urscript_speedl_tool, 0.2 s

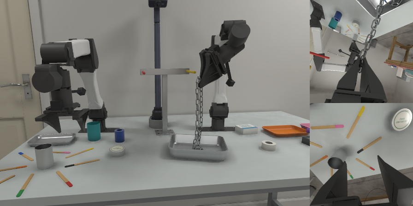R -280 210 645, 2 100 1, 100 -2 4, 75. L 166 77 724, -80 57 -19, 34 16 -93, 9. Camera 1131, 0 19 98, 100 1 0

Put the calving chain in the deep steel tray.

speedl(in_tool([0.000, 0.000, 0.000, 0.00, 0.00, 0.00]), a=5) # right
rq_move(0) # right
speedl(in_tool([0.169, 0.021, 0.090, 0.04, 0.40, -0.01]), a=5) # left
rq_move(255) # left
